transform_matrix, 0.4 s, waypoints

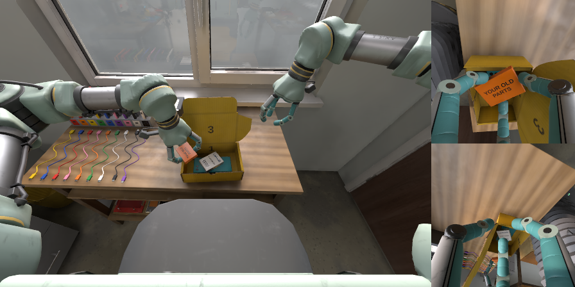R 524 -190 187, -1 24 -97, -99 16 5, 34, tips 0 -25 147, 22 12 146, -21 13 147. L 442 107 109, 12 -12 -98, 81 59 3, 54, tips 0 35 146, 30 -18 146, -30 -17 146. Base. Head 0 49. Camera 104 0 537, 65 0 -76, 0 -100 0
right matrix: -0.162 -0.987 -0.008 0.524 -0.958 0.155 0.242 -0.190 -0.237 0.047 -0.970 0.187; gripper: 0.034; thumb: 0.000 -0.025 0.147; index: 0.022 0.012 0.146; middle: -0.021 0.013 0.147
left matrix: -0.575 0.809 0.123 0.442 0.800 0.588 -0.122 0.107 -0.170 0.028 -0.985 0.109; gripper: 0.054; thumb: 0.000 0.035 0.146; index: 0.030 -0.018 0.146; middle: -0.030 -0.017 0.146
base: 0.000 0.000 0.000
head: 0.000 0.854

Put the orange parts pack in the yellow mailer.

right matrix: -0.162 -0.987 -0.008 0.524 -0.958 0.155 0.243 -0.190 -0.238 0.047 -0.970 0.187; gripper: 0.035; thumb: 0.000 -0.025 0.146; index: 0.021 0.013 0.146; middle: -0.022 0.012 0.146
left matrix: -0.884 0.468 0.003 0.452 0.468 0.884 0.003 0.012 -0.001 0.004 -1.000 0.081; gripper: 0.039; thumb: 0.000 0.028 0.144; index: 0.019 -0.013 0.143; middle: -0.020 -0.013 0.143
